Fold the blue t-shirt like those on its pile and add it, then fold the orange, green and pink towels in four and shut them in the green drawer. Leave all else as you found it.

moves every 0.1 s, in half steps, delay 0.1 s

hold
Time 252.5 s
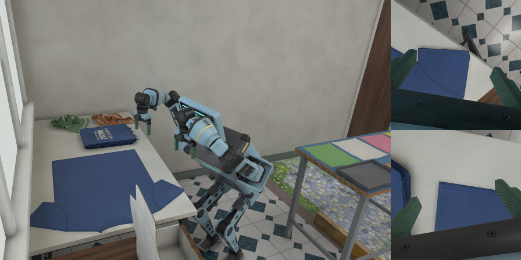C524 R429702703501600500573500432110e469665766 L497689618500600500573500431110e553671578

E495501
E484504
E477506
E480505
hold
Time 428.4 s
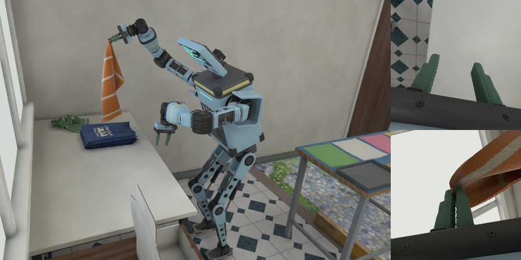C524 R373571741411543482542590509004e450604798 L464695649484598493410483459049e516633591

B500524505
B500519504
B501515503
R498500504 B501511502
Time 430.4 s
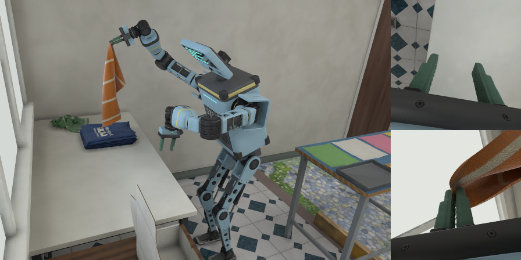C524 R380571724412543480542590509004e454604782 L471695634485599493412483456052e525633577

R532510442502494501500 L515502469504490497500
R535510441500494500500 L513502468504490495500
R534510443500494500500 L513500468503492495500
R532510442500492500500 L513500468502492496503
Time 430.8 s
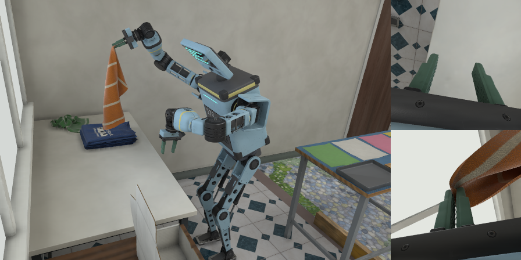C524 R387574712413543476541590511004e452604779 L474695628488599494415487449052e530634573

R531512444500492500500e497496483 L514500471502490496500
R532512442499494502500e498492481 L515500469503490495500
R534510443499494502500 L515500469502492496500
R534510443500494500500 L513500468502490496500
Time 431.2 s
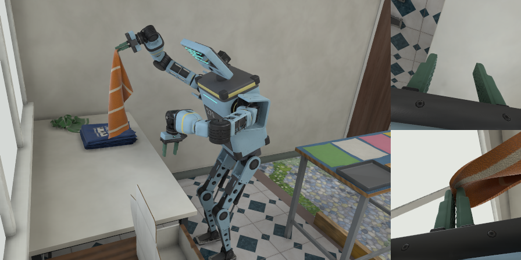C524 R394576700414542472540591513004e451603774 L477695621492600495418491444055e535634569

R532512442502494501500 L514502471503490495500
R532510442502494501500 L513500468503490495503
R533512445500494500500 L513500468502492496500
R533510445500492500500 L515500469504492497500
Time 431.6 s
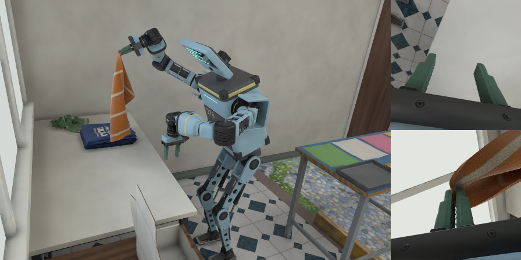C524 R401579687415542468540591515004e450602768 L479695615495600497422494438058e540634567

R534510443500492500500 L515502469504492497500
R532510442500494500500 L514502471502490496500e523494489
R532512442500494500500e501492465 L512500470503490495500
R530512446500494500500e502492468 L512498470503492495500
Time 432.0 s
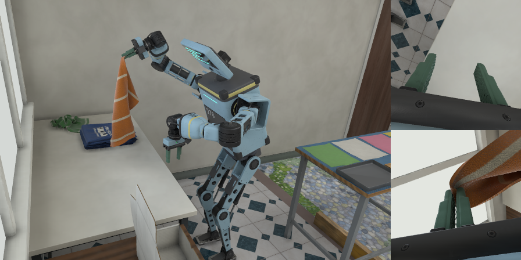C524 R408581675417543464539591517004e450601760 L482696608498600499426497433058e546634564

R528508456499494502500e503490470 L512500475502494496500
R520506467e501496479 L509500482501494498500
R510502483
hold
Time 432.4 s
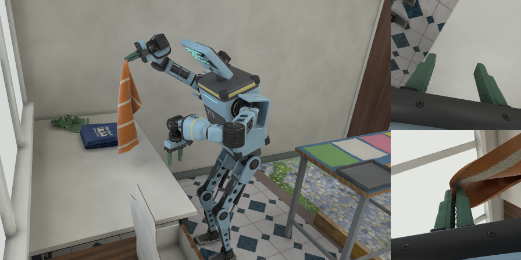C524 R414583667418542462538591518004e450600754 L485695603500600500429500429058e550634562

hold
L500500500
hold
E500498
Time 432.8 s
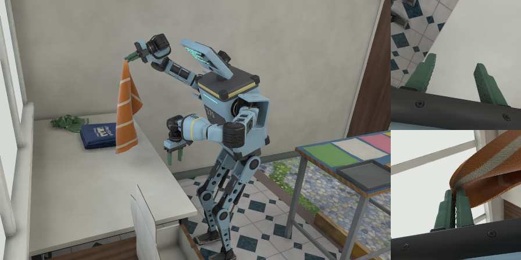C524 R413583667418542462538591517004e450600754 L484695603500600500429500429058e550634562

E500484
E500462
E500447
E500451
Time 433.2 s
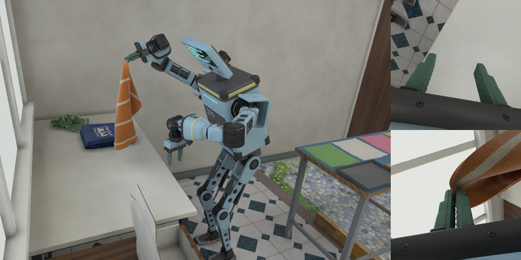C524 R413583667418542462538591517004e450600754 L484695603500600500429500429058e550634562

hold
hold
hold
hold
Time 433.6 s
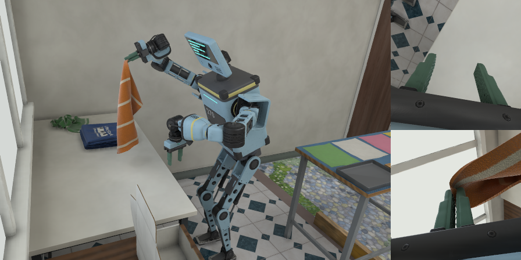C524 R413583667418542462538591517004e450600754 L484695603500600500429500429058e550634562

hold
hold
hold
hold
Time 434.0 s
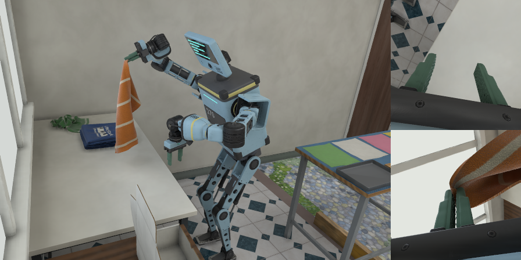C524 R413583667418542462538591517004e450600754 L484695603500600500429500429058e550634562

hold
hold
hold
hold
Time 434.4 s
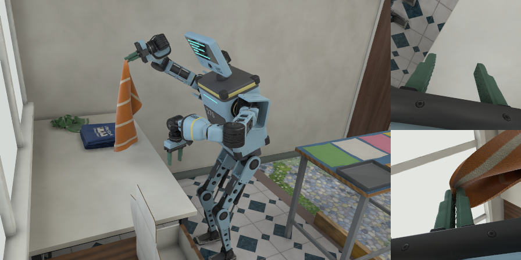C524 R413583667418542462538591517004e450600754 L484695603500600500429500429058e550634562

hold
hold
hold
hold
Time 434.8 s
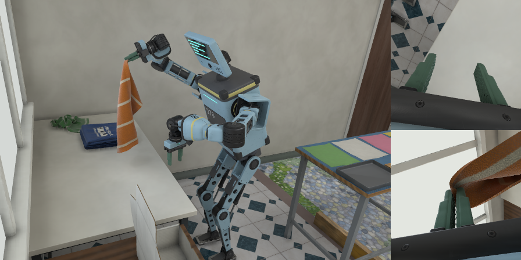C524 R413583667418542462538591517004e450600754 L484695603500600500429500429058e550634562

hold
hold
hold
hold
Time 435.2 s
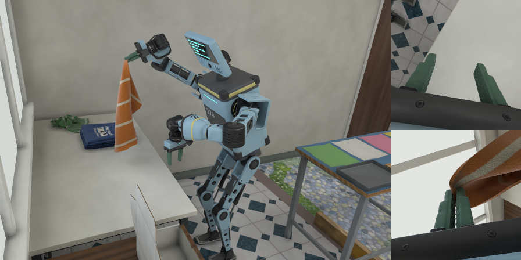C524 R413583667418542462538591517004e450600754 L484695603500600500429500429058e550634562

hold
hold
hold
hold
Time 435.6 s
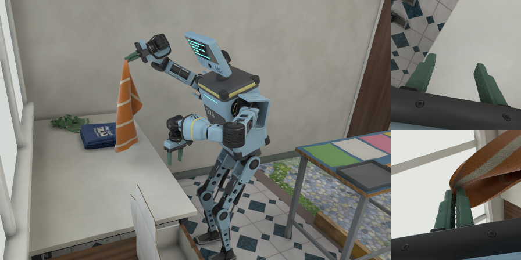C524 R413583667418542462538591517004e450600754 L484695603500600500429500429058e550634562

hold
hold
hold
hold
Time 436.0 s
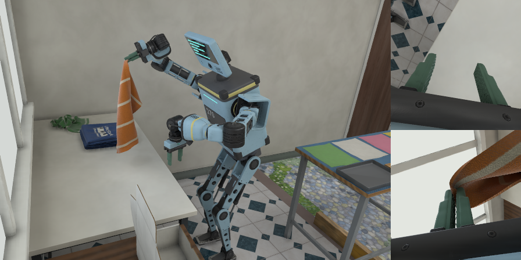C524 R413583667418542462538591517004e450600754 L484695603500600500429500429058e550634562

hold
hold
hold
hold
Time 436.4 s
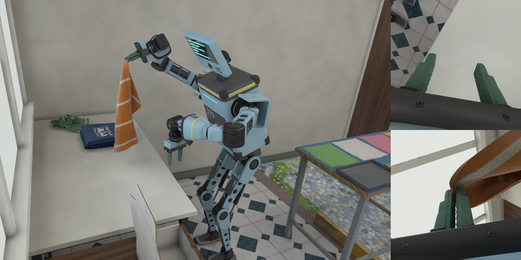C524 R413583667418542462538591517004e450600754 L484695603500600500429500429058e550634562

hold
hold
hold
hold
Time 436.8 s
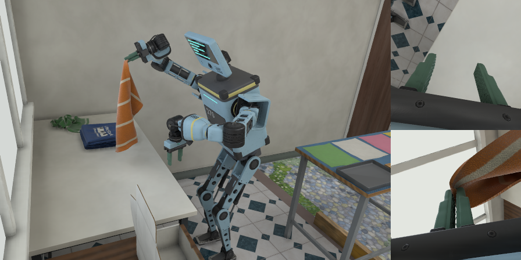C524 R413583667418542462538591517004e450600754 L484695603500600500429500429058e550634562

hold
hold
hold
hold
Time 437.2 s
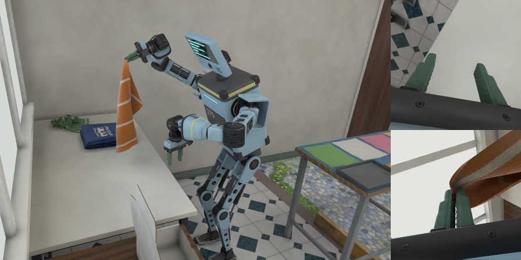C524 R413583667418542462538591517004e450600754 L484695603500600500429500429058e550634562

hold
hold
hold
hold
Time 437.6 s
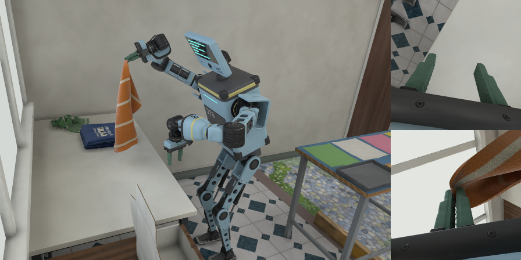C524 R413583667418542462538591517004e450600754 L484695603500600500429500429058e550634562

hold
hold
hold
hold
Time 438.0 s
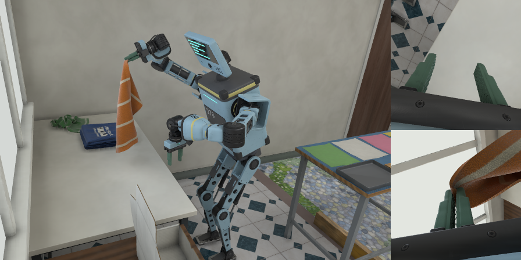C524 R413583667418542462538591517004e450600754 L484695603500600500429500429058e550634562

hold
hold
hold
hold
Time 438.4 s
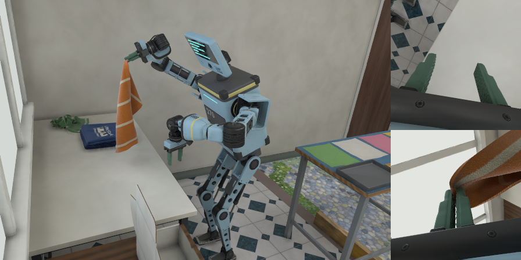C524 R413583667418542462538591517004e450600754 L484695603500600500429500429058e550634562

hold
hold
hold
hold
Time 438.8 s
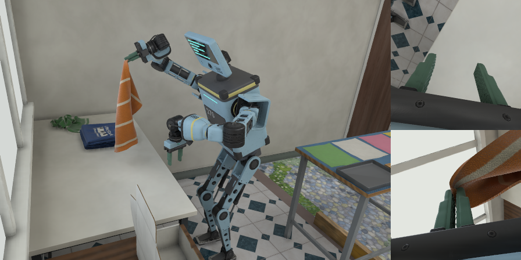C524 R413583667418542462538591517004e450600754 L484695603500600500429500429058e550634562

hold
hold
hold
hold
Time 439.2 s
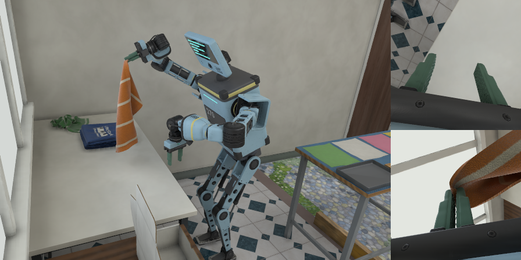C524 R413583667418542462538591517004e450600754 L484695603500600500429500429058e550634562

hold
hold
hold
hold
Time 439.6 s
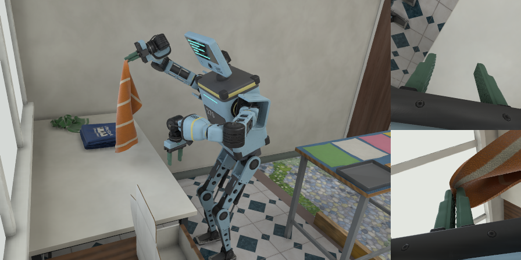C524 R413583667418542462538591517004e450600754 L484695603500600500429500429058e550634562

hold
hold
hold
hold
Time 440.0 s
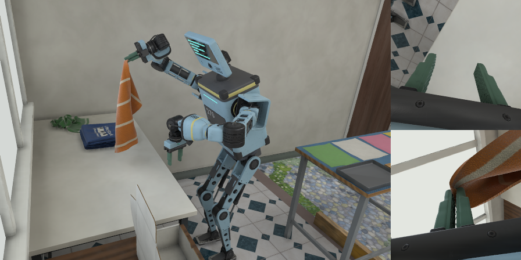C524 R413583667418542462538591517004e450600754 L484695603500600500429500429058e550634562

hold
hold
hold
hold
hold
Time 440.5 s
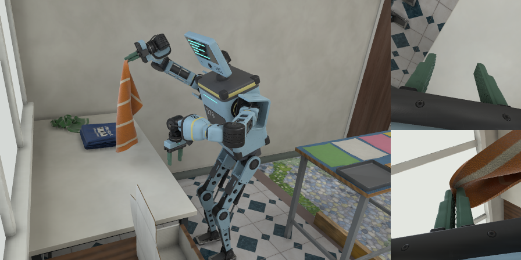C524 R413583667418542462538591517004e450600754 L484695603500600500429500429058e550634562

hold
hold
hold
hold
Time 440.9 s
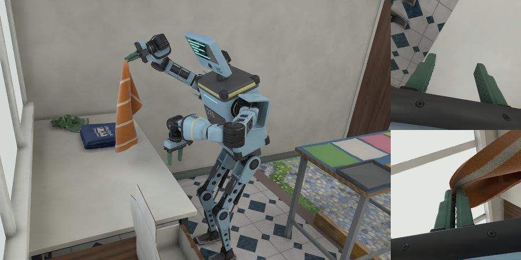C524 R413583667418542462538591517004e450600754 L484695603500600500429500429058e550634562

hold
hold
hold
hold
hold
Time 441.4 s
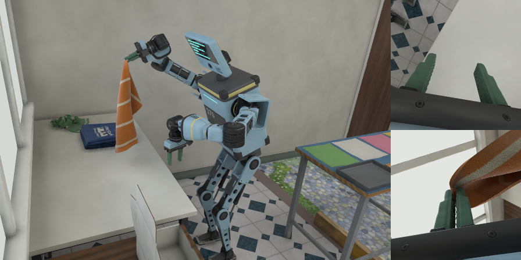C524 R413583667418542462538591517004e450600754 L484695603500600500429500429058e550634562

hold
hold
R499500497505496503500 L495500506500498504500
R498498495509494504500 L490500513502494510500
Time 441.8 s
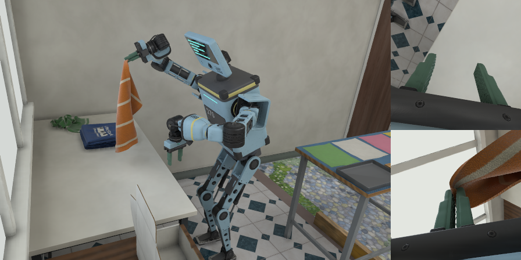C524 R413583666418542462538591518004e450600754 L484695603500600500430500429058e550634562

R498498490514492507500 L482500518503490517500
R499496488518492509500 L478498523503486521500
R500496487519490507500 L475498526505486522500
R499496488519490507500 L475498526505486522500
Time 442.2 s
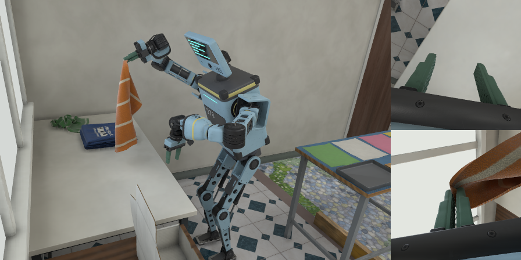C524 R413582664418542462532590530004e450599752 L480695608487599501436493423058e551635562

R497498488520490509500 L475498526504484524500
R497498488520488509500 L476498526504484524500
R497496488520488509500 L477498525505486522500
R497496488518490509500 L475498526505486522500
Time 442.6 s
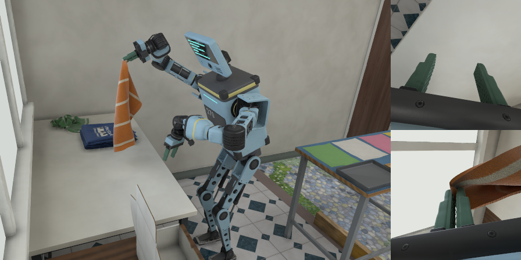C524 R412582662419543461524586545004e451597750 L475695613470595502447485416058e551637562

R497498488518490509500 L475496526504486524500
R499498488518490509500 L475496524504486524500
R499496488521490508500 L477496525504486524500e489508504
R498496486521488508500 L477496525505486522500
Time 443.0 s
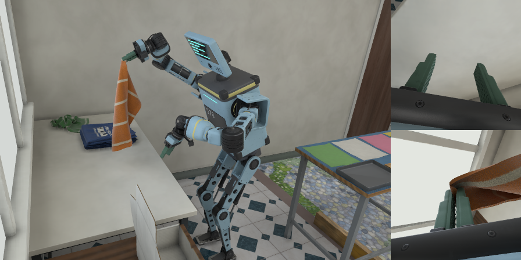C524 R412581659419543461515580558004e452596748 L469694618454589501459480411058e549640562

R498498486518488509500 L475496524505486522500
R497496488518490509500 L475496524504486524500
R497498488520490509500 L477496525504486524500
R497496488520490509500 L477496525505486522500
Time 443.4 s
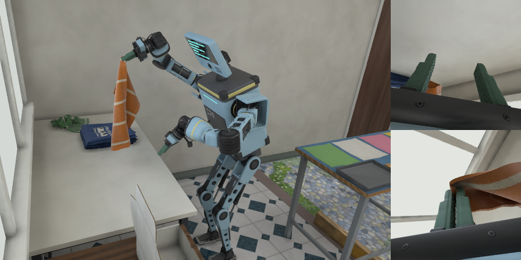C524 R411581656419545461506571570004e453595746 L464694624439580498473476407058e546643564

R499496488518490509500 L477496525505486522500
R499496488518490509500e508488493 L476496522504484524500
R497498488520488509500e508488493 L476496522504484524500
R497498488521488508500 L478494523505486522500
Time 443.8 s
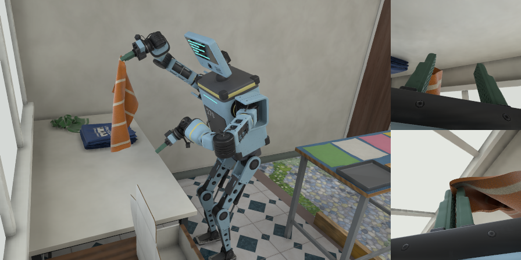C524 R411580654419545461496561579004e455593743 L459693629427568492488476404058e541649567

R497498488519490507500 L478496523505486522500
R499496488518490509500 L478494523504486524500e473528525
R497498488520490509500 L479496521502484523500
R497498488520490509500 L479494521503484521500
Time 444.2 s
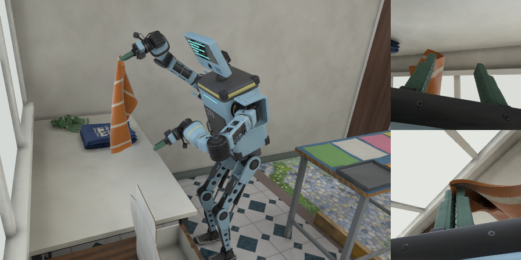C524 R410580651420545461486548586004e456591741 L455692634418555486502478402058e536656572

R497498488518490509500 L480496524505486522500
R499496488518488509500 L480494524504486524500
R499496488520488509500 L481496522504486524500
R497496488520490509500 L481496522505486522500
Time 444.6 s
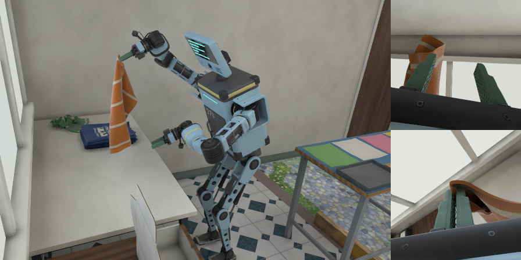C524 R410579648420546461476535591004e457590738 L450691639411541478516483403058e530663579

R497496488518490509500 L479496521503486521500e473524538
R498496486519490507500 L479494521503486521500e471522542
R497498488521490508500 L481494522504484524500e475524543
R497500488520490509500 L483496523504484524500
